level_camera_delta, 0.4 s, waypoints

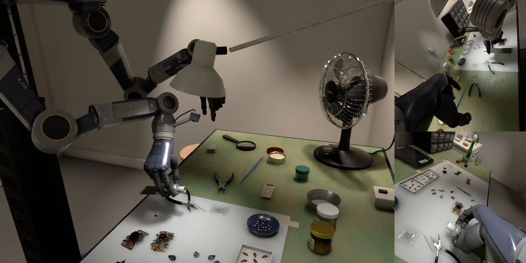R -83 436 716, 24 97 -1, -36 8 -93, 26, tips 15 26 125, 24 67 126, 6 67 125, -10 43 56, -22 42 51. L 29 311 991, 0 100 0, -37 0 93, 39, tips 15 -9 124, 15 -84 125, 7 -43 74, -10 -40 67, -22 -39 60. Camera 518, -1 35 94, 100 4 0

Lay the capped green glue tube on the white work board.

R496545494495509509485t501518495i499491498m500493498r500500500l501498502 L500500500500501500499t500500500i500500500m500500500r500500500l500500500
